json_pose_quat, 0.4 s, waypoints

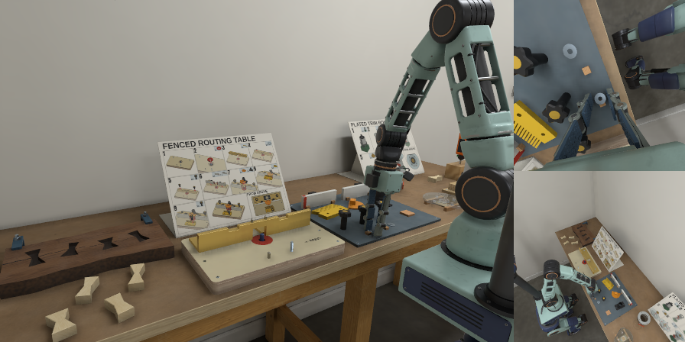R 354 -53 23, -1 11 -99, -99 13 2, 32. Base. Camera -291 760 474, 82 -50 -28, -51 -86 2
{"arm": {"position": [0.354, -0.053, 0.023], "rotation": [0.031, -0.657, 0.752, 0.043], "gripper": 0.032}, "base": [0.000, 0.000, 0.000]}

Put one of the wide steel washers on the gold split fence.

{"arm": {"rotation": [0.032, -0.654, 0.755, 0.042], "gripper": 0.020}}
